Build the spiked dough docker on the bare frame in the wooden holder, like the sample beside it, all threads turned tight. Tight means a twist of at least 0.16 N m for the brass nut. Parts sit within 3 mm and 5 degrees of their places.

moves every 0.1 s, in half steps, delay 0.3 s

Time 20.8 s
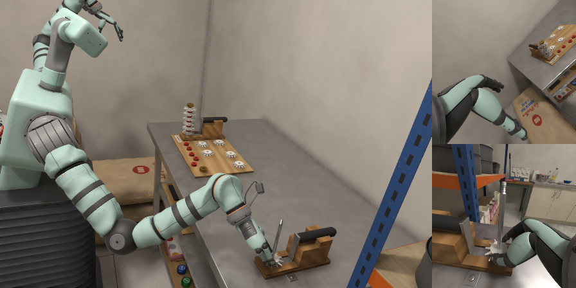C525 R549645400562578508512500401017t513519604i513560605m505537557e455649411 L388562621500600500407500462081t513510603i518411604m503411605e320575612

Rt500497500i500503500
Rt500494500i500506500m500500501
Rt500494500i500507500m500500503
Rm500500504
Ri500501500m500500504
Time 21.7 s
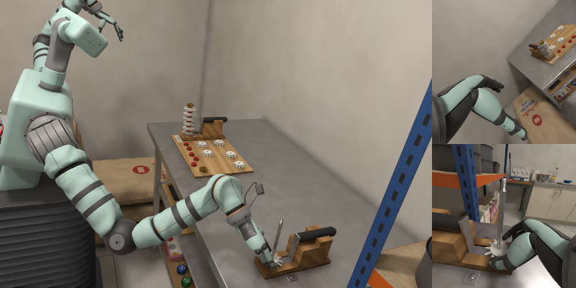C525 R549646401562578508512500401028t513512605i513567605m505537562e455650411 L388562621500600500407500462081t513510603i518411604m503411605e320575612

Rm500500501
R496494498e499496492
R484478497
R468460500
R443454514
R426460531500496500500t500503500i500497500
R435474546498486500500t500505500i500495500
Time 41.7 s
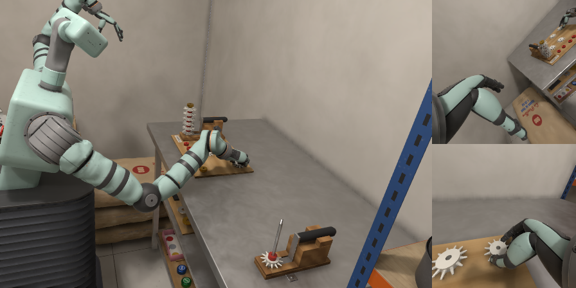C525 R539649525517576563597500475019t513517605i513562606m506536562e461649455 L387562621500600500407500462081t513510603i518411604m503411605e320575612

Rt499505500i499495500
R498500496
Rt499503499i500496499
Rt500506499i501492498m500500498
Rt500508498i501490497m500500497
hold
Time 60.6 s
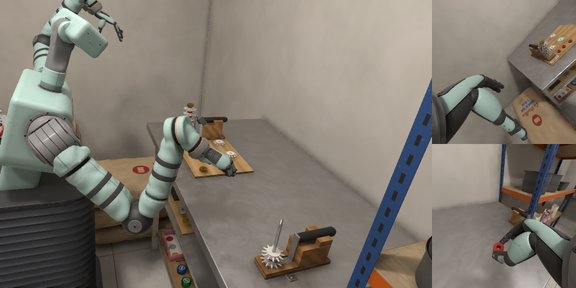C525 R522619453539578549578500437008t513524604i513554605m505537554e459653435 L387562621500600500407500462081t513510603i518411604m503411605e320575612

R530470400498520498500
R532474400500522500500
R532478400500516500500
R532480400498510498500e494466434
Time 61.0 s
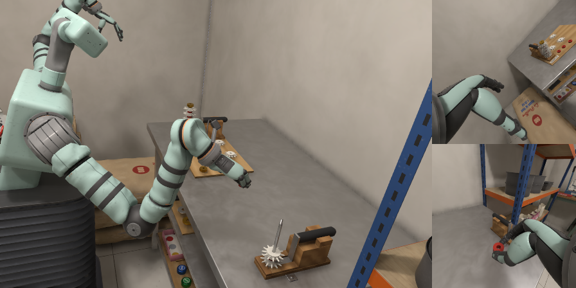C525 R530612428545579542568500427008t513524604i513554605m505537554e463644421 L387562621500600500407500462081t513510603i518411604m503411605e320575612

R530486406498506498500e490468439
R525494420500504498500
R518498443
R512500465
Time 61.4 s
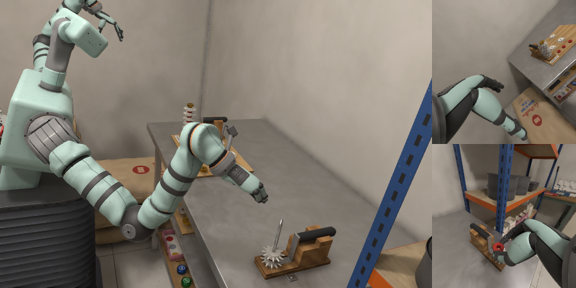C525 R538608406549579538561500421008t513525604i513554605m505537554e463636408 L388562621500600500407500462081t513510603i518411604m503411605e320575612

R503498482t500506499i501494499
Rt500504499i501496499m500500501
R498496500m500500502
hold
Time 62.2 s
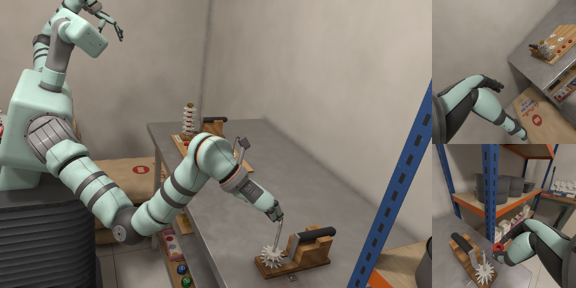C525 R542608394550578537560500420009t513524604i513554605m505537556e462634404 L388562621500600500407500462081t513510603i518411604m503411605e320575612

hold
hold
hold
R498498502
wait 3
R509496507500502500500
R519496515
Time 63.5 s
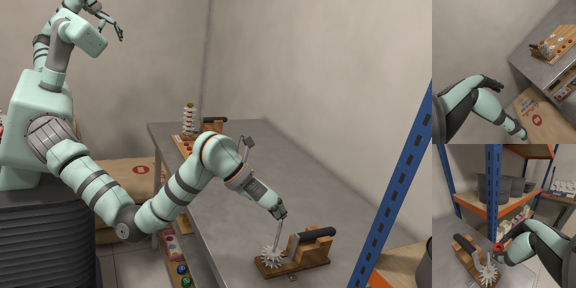C525 R545608397550579537559500419009t513524604i513554605m505537556e463633405 L388562621500600500407500462081t513510603i518411604m503411605e320575612

R504512504
R500512500
R498514500
R498512500
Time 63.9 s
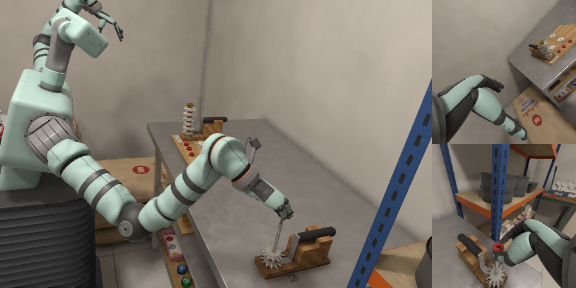C525 R549611400550579536559500419009t513524604i513554605m505537556e464632407 L388562621500600500407500462081t513510603i518411604m503411605e320575612

R498512498
R498512498
R498512500
R498516500
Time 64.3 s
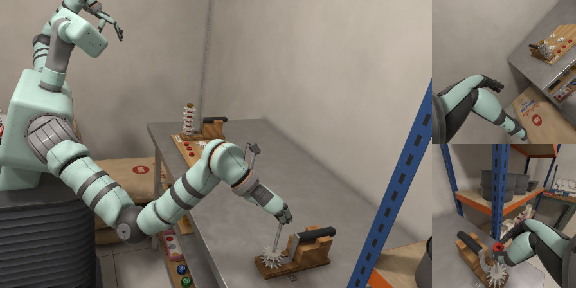C525 R549614400550579537559500419009t513524604i513554605m505537556e463635407 L388562621500600500407500462081t513510603i518411604m503411605e320575612

R496530498
R498544498
R498558500
R498564500
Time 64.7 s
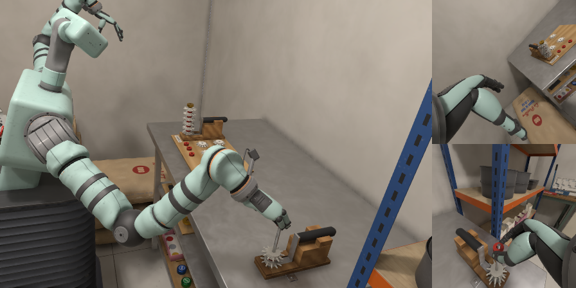C525 R549619400550579536559500419009t513524604i513554605m505537556e461637406 L388562621500600500407500462081t513510603i518411604m503411605e320575612

R498556500
R498542500
R498528498
R498516498t501503499i500497499
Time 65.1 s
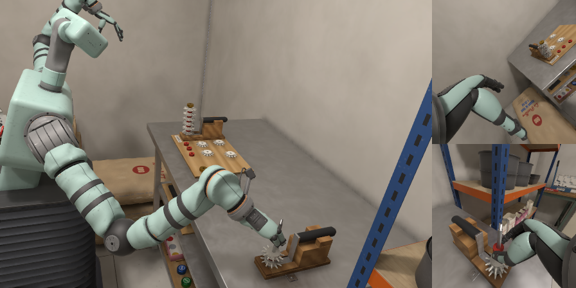C525 R549633400550578537559500419009t513524604i513554605m505537556e455646406 L388562621500600500407500462081t513510603i518411604m503411605e320575612

R498506500t500501500i500499500
R498500500t500499500i500501500
Rt500499500i500501500
Rt500498500i500502500
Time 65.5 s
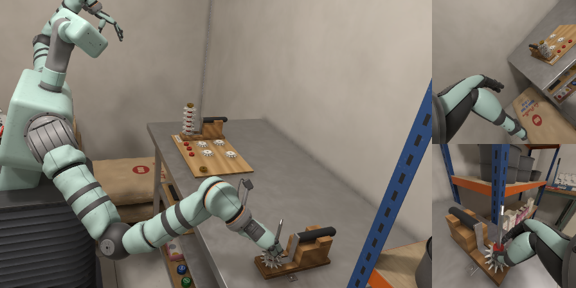C525 R549638400550579537559500419009t514524604i513555605m505537556e453648406 L388562621500600500407500462081t513510603i518411604m503411605e320575612

Rt500497500i500503500
Rt500495500i500506500m500500501
Rm500499503
Rm500499504
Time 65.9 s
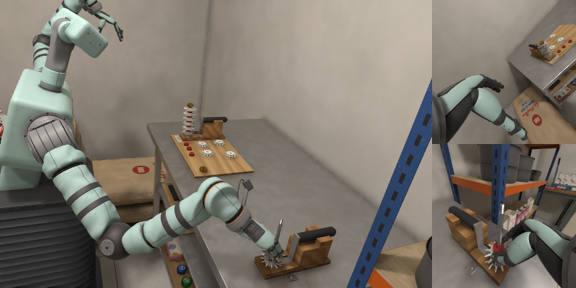C525 R549638400550579537559500419012t513522604i513556606m505537556e453648406 L388562621500600500407500462081t513510603i518411604m503411605e320575612

Rt499498500m500500504
Rm500500503
hold
hold
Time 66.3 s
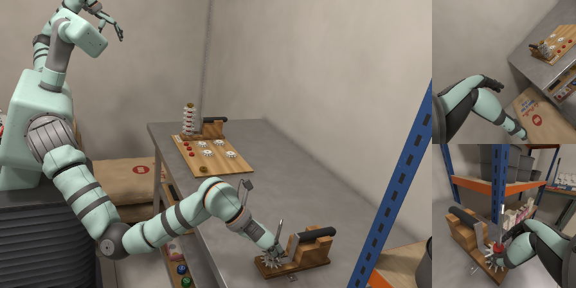C525 R549638400550579537559500419019t513517604i513562606m505537561e453648406 L388562621500600500407500462081t513510603i518411604m503411605e320575612

R487478491
R473460486
R450456499e491500489
R433460518500496500500e484512495
R443478552500488500500
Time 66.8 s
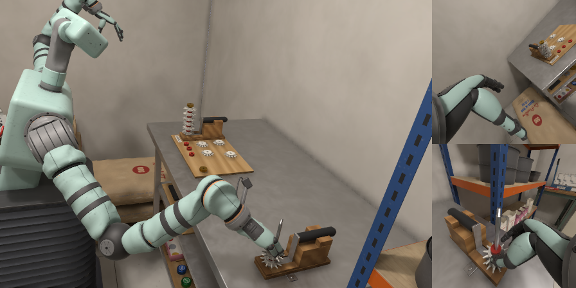C525 R547635399550578537559500419019t513517604i513562606m505536562e453648405 L388562621500600500407500462081t513510603i518411604m503411605e320575612

R463496581500484500500
R472504596500482502500
R475506602502484502500
R475506602502484500500
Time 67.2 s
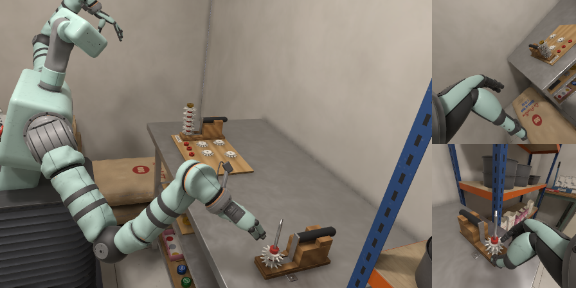C525 R535629409548578539564499423019t513517604i513562606m505536562e450652407 L387562621500600500407500462081t513510603i518411604m503411605e320575612

R475506602502484500500
R475506602502484500500
R475506602500486500500
R475504602500486502500
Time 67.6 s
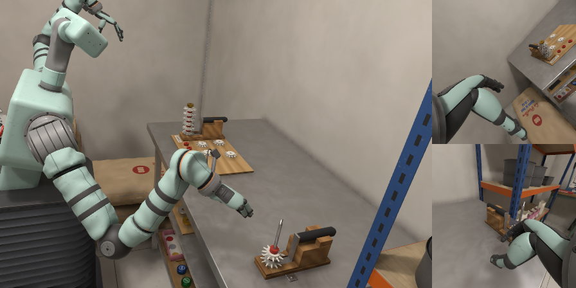C525 R529631431543578545573500431019t513517604i513562606m505536562e450657415 L388562621500600500407500462081t513510603i518411604m503411605e320575612

R476504600502484502500
R476506600502484500500e503508542
R474506598502486500500e503506540
R474504598502486500500
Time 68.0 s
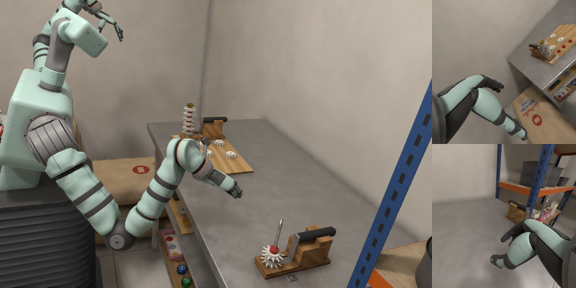C525 R525633452538578549579500438019t513517604i513562606m505536562e450659424 L388562621500600500407500462081t513510603i518411604m503411605e320575612

R474504598502486500500
R474504600502486500500
R476506600502484500500e503498540
R476506598500484500500e504494536
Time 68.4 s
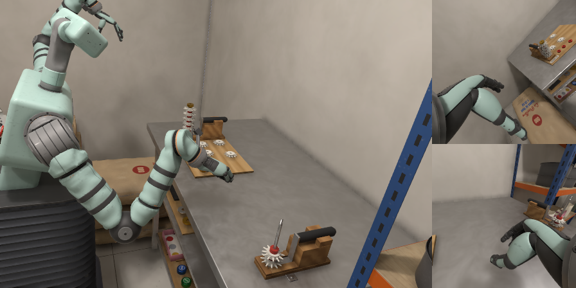C525 R519635477533578554585500448019t513517604i513562606m505536562e451661437 L387562621500600500407500462081t513510603i518411604m503411605e320575612

R474506596500486500500e505494540
R474504598502486500500e505492542
R476504598502486500500e505490542
R476504598502486500500e505488542
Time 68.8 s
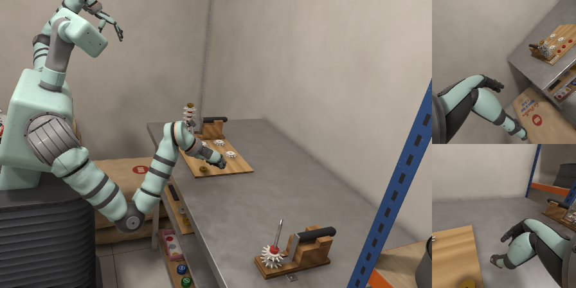C525 R513637500527578557591500458019t513517604i513562606m505536562e451660447 L387562621500600500407500462081t513510603i518411604m503411605e320575612

R476504596502486500500e507486540
R477504584502486500500e512482529
R481504571502488500500e523476515
R487502551502492500500e521480509
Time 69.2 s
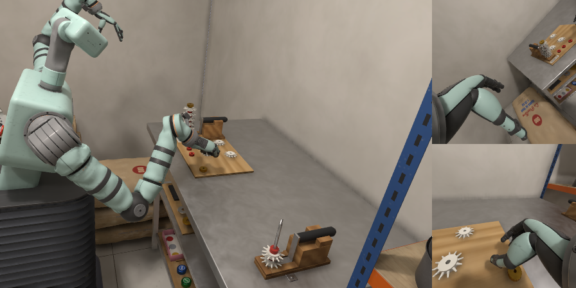C525 R508638522521578560594500467019t513517604i513562606m505536562e452658457 L387562621500600500407500462081t513510603i518411604m503411605e320575612

R494498530502496500500e511488509
R497496512
R498498500500498500500
R498498496
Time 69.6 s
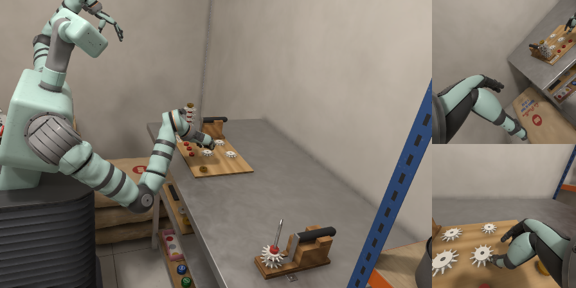C525 R505640534517577561596500473019t513517604i513562606m505536562e455654459 L388562621500600500407500462081t513510603i518411604m503411605e320575612

hold
hold
hold
hold
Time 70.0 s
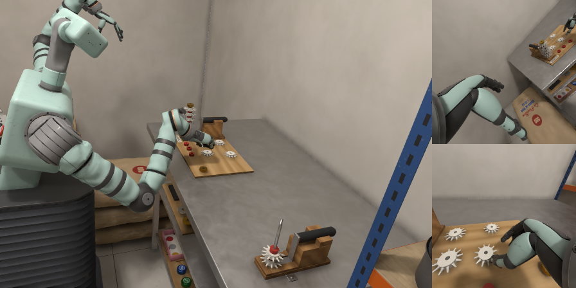C525 R505640536517577561597500474019t513517604i513562606m505536562e455654460 L387562621500600500407500462081t513510603i518411604m503411605e320575612

hold
hold
R500496496
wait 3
R505508514
R508518530
R508520532502502500500
R508520526
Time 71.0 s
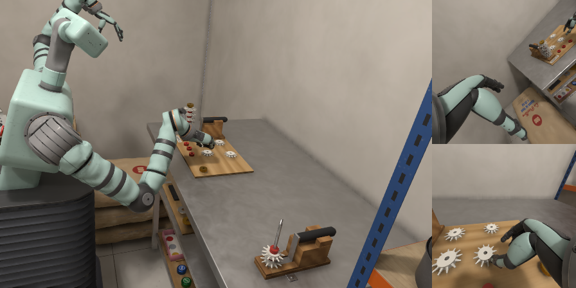C525 R505640536517577561597500474019t513517604i513562606m505536562e456653460 L387562621500600500407500462081t513510603i518411604m503411605e320575612

R505518516
R500518506
R498518500
R498516496
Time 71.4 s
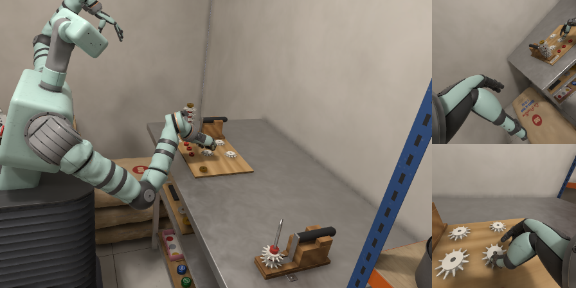C525 R507645542517577561596500473019t513517604i513562606m505536562e456652462 L387562621500600500407500462081t513510603i518411604m503411605e320575612

hold
R500500498
Rt499503500i499497500
Rt499505500i499495500
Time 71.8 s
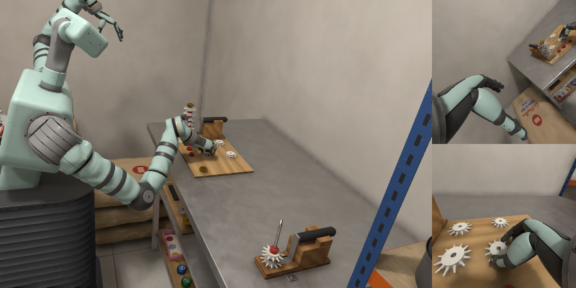C525 R507649543518577561596500473019t513517604i513562606m505536562e455654461 L387562621500600500407500462081t513510603i518411604m503411605e320575612

hold
Rt500501500i500498500
Rt500505499i501494499m500500499
Rt500508498i501491498m500500497
hold
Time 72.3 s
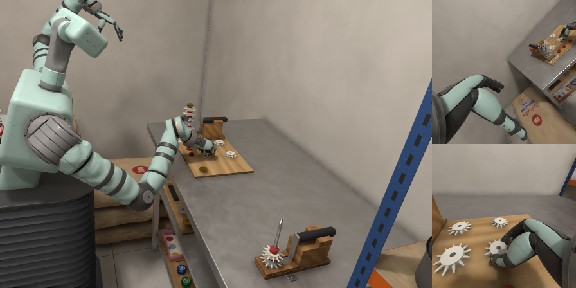C525 R507649543518577561596500473017t513518604i513559606m505536560e455654461 L387562621500600500407500462081t513510603i518411604m503411605e320575612

Rt500509498i501491498m500500497
Rm500500497
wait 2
R498498498m500500497
R498494498
R500488498
R500480496t500507499i500493499m500501499e508488503
R499460488t500504499i500495499m500501500e512484505
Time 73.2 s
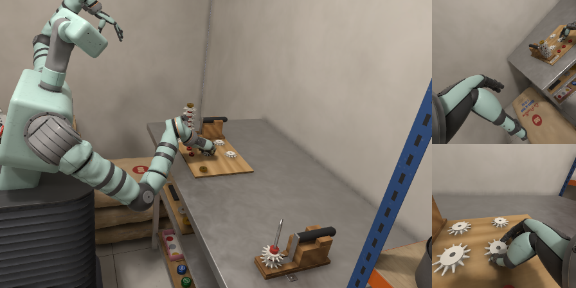C525 R507649543518577561596500473016t513519604i513559605m506536556e455654461 L387562621500600500407500462081t513510603i518411604m503411605e320575612

R502442476m500500501
R511446447500506500500m500500502
R517458419500514500500m500500502
R520466403500516500500e500510468
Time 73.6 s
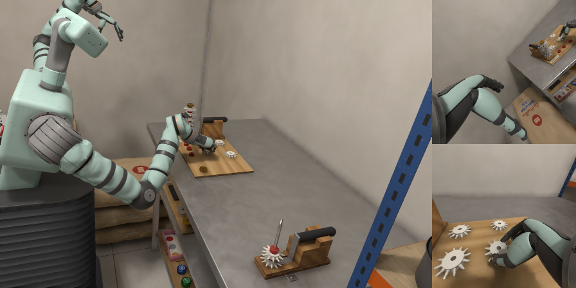C525 R507643542517577561596500473017t513519604i513559605m506537554e457651462 L387562621500600500407500462081t513510603i518411604m503411605e320575612

R521470396500514500500t501506499e504510462
R523474394500514500500t501507499i501494499e502510464
R523474396500516500500t501508499e502508466
R521472396498516500500t500509499i501493499m500500499e502502468
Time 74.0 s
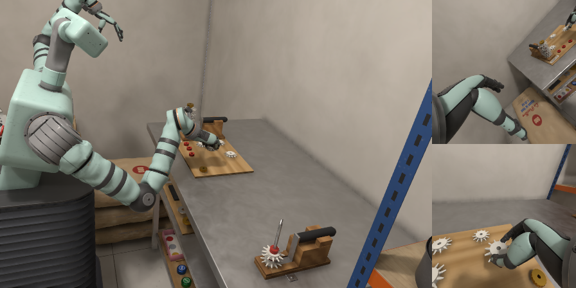C525 R511635527522577560594500466017t513518604i513559605m505537556e457653458 L387562621500600500407500462081t513510603i518411604m503411605e320575612

R521472396498516500500i501492498m500500498e504500468
R521474396500514500500e506500468
R521474396500514500500e508498467
R521474396498516500500e508494467
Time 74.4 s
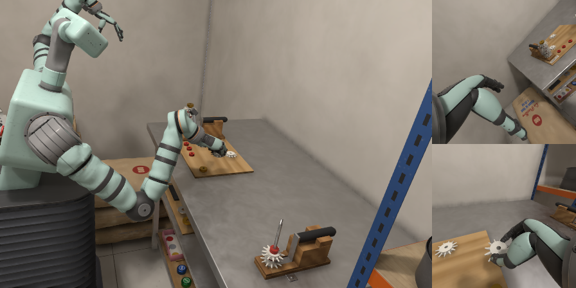C525 R517629501529577557589500455016t513519604i513559606m506537556e457655449 L387562621500600500407500462081t513510603i518411604m503411605e320575612

R523474396498516500500e510490467
R521472396500514500500e512488465
R521472396500514500500e512486463
R521472398500516500500e514484461
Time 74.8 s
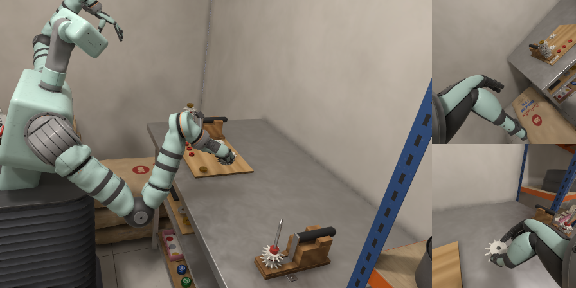C525 R521624482534577554584500446016t513519605i513559605m506537554e458654444 L388562621500600500407500462081t513510603i518411604m503411605e320575612

R521472398500516500500e513482457
R521474398498516500500t501507499i500494499m500500499e511480455
R519472399498514500500t501508499i500493499e509476451
R519472397500514500500t501509498
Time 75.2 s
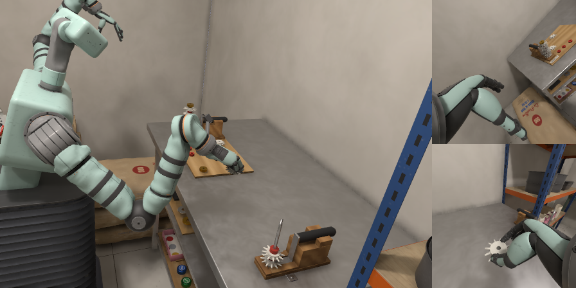C525 R527618456540577550577501437016t513519605i513559605m506537554e462650433 L387562621500600500407500462081t513510603i518411604m503411605e320575612

R521472398500516498500t501507499
R521474398500520498500t501507498
R519476399498522500500t501507498i502491498
R521480398498516500500
